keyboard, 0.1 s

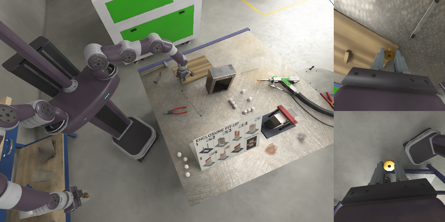R -541 796 -85, 0 100 0, -54 0 84, 29. L 15 968 762, 0 100 0, -74 0 -67, 29. Base. Camera 1014, -11 89 44, 99 13 0

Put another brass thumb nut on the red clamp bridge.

R> x29 L> a6 r9 s14 e2 x29
